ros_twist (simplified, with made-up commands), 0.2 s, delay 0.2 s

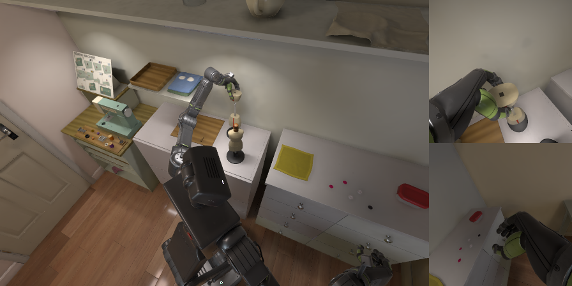R 404 -459 339, 70 42 -58, 51 -86 -1, 27, tips 15 26 124, 21 68 126, 4 68 125, -12 68 121, -28 71 110. L 563 474 352, 17 -33 -93, -89 -46 0, 53, tips 15 -11 124, 24 -79 126, 6 -79 125, -10 -43 56, -22 -42 51. Base. Camera -50 -282 1147, 30 53 -80, 82 -57 -7

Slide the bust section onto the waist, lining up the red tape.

right_twist: {linear: {x: 0.000, y: 0.000, z: 0.000}, angular: {x: 0.00, y: 0.00, z: 0.00}}
right_gripper: {position: 0.027}
right_thumb: {thumb_x: 0.000, thumb_y: 0.000, thumb_z: 0.000}
right_index: {index_x: 0.000, index_y: 0.000, index_z: 0.000}
right_middle: {middle_x: 0.000, middle_y: 0.000, middle_z: 0.000}
right_ring: {ring_x: 0.000, ring_y: 0.000, ring_z: 0.000}
right_little: {little_x: 0.000, little_y: 0.000, little_z: 0.000}
left_twist: {linear: {x: -0.024, y: -0.038, z: -0.005}, angular: {x: 0.00, y: 0.04, z: 0.04}}
left_gripper: {position: 0.038}
left_thumb: {thumb_x: 0.000, thumb_y: 0.000, thumb_z: 0.000}
left_index: {index_x: 0.000, index_y: 0.000, index_z: 0.000}
left_middle: {middle_x: 0.000, middle_y: 0.000, middle_z: 0.000}
left_ring: {ring_x: 0.000, ring_y: 0.000, ring_z: 0.000}
left_little: {little_x: 0.000, little_y: 0.000, little_z: 0.000}
cmd_vel: {linear: {x: 0.000, y: 0.000}, angular: {z: 0.00}}
